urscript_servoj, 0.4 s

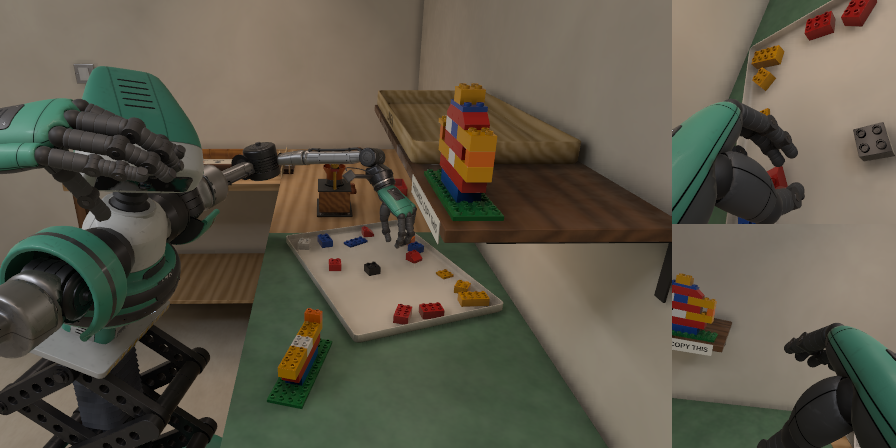R joints 12 92 75 91 105 -82 23, 404 -440 464, 58 42 -70, 80 -12 59, 96, tips 15 -12 123, 21 106 124, 4 106 125, -13 107 122, -28 104 102. L joints 123 71 -99 86 110 -64 -24, 604 355 69, -1 0 -100, -80 60 0, 23, tips 15 -28 124, 24 -66 126, 6 -66 125, -10 -40 66, -21 -39 59. Torso joints 133. Base. Camera 683 -865 621, -17 91 -39, 98 19 1
servoj([0.2088, 1.6059, 1.3007, 1.5958, 1.8364, -1.4345, 0.3941]) # right
rq_move(0) # right
set_thumb([0.015, -0.012, 0.123]) # right
set_index([0.021, 0.106, 0.124]) # right
set_middle([0.004, 0.106, 0.125]) # right
set_ring([-0.013, 0.107, 0.122]) # right
set_little([-0.028, 0.104, 0.102]) # right
servoj([2.1553, 1.2309, -1.7320, 1.4976, 1.9194, -1.1102, -0.4251]) # left
rq_move(194) # left
set_thumb([0.015, -0.028, 0.124]) # left
set_index([0.024, -0.066, 0.126]) # left
set_middle([0.006, -0.066, 0.125]) # left
set_ring([-0.010, -0.040, 0.066]) # left
set_little([-0.021, -0.039, 0.059]) # left
set_torso([0.133])
set_base([0.000, 0.000, 0.0000])

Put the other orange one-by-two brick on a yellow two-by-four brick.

servoj([0.2102, 1.6086, 1.3020, 1.5922, 1.8369, -1.4356, 0.3924]) # right
servoj([2.1556, 1.1931, -1.7790, 1.2079, 1.8938, -1.0886, -0.4272]) # left
set_index([0.024, -0.066, 0.125]) # left
set_ring([-0.010, -0.040, 0.065]) # left
set_little([-0.021, -0.039, 0.058]) # left
set_torso([0.132])
set_base([0.000, 0.000, 0.0003])
